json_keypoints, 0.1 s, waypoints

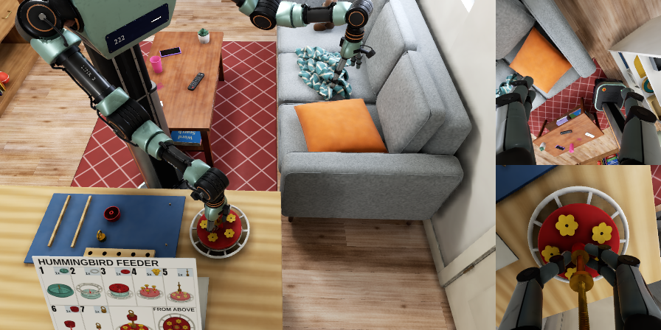R 594 -183 82, -4 0 -100, -31 95 1, 17, tips 0 -17 145, 12 17 146, -12 17 146. L 598 486 276, 0 0 -100, 0 -100 0, 126, tips 0 75 145, 12 -74 147, -12 -74 147. Base. Camera 1045 -491 1111, -42 43 -80, 74 67 -3
{"right": {"points": [598.9, -182.8, 201.8, 599.6, -200.5, 81.6, 588.1, -165.0, 82.2], "thumb": [0.0, -17.2, 144.8], "index": [11.5, 17.1, 145.8], "middle": [-11.5, 17.3, 145.7]}, "left": {"points": [598.2, 485.5, 395.8, 598.4, 412.8, 275.6, 598.0, 558.9, 276.0], "thumb": [0.0, 75.1, 145.5], "index": [11.5, -74.1, 146.5], "middle": [-11.5, -74.1, 146.5]}, "base": [0.0, 0.0, 0.000]}

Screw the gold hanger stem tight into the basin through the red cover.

{"right": {"points": [597.3, -182.6, 201.9, 588.4, -192.6, 82.1, 595.9, -171.3, 81.9], "thumb": [0.0, -0.2, 137.8], "index": [11.5, 4.7, 141.3], "middle": [-11.5, 4.8, 141.7]}, "left": {"points": [598.3, 485.9, 395.9, 598.3, 412.9, 275.8, 597.9, 559.0, 275.9]}, "base": [0.3, 0.3, 0.000]}
